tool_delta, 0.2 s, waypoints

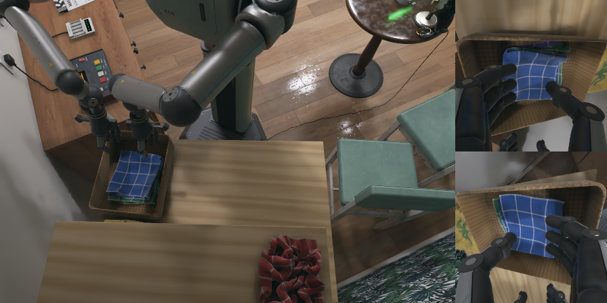R -475 1084 476, -4 95 -31, 11 32 94, 39, tips 0 -29 145, 23 28 146, 0 28 147, -23 28 147. L -328 1085 459, -3 95 -31, -12 -31 -94, 40, tips 0 30 145, 23 -28 146, 0 -28 147, -23 -28 146. Base. Camera 2008, -2 93 38, 100 3 0

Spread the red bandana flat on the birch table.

R500501500500500500501t500499500i500500500m500500500r500500500 L500500500500500500501i500500500m500499500r500500500 B500500501
